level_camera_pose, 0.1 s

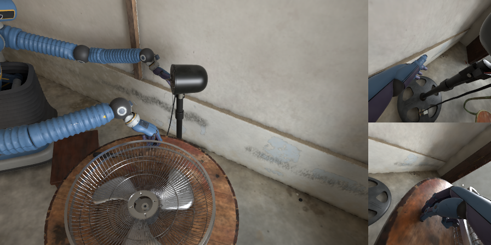R -115 928 733, 3 100 -5, 99 -4 -14, 6, tips 16 36 144, 23 56 143, 6 58 142, -9 28 62. L -57 967 1153, 15 49 -86, -80 -45 -40, 5, tips 62 -120 84, 26 -137 132, -5 -143 138, -21 -132 135. Camera 1616, 3 73 68, 100 -5 0
R471732433503600495599496486006t500500500i500500500m500500500r500500500 L486742538515549414420455460005t500500500i500500500m500500500r500500500

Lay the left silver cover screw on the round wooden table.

R471732433503600495599497486009t500495500i500501500m500501500 Lt500499500r500499500
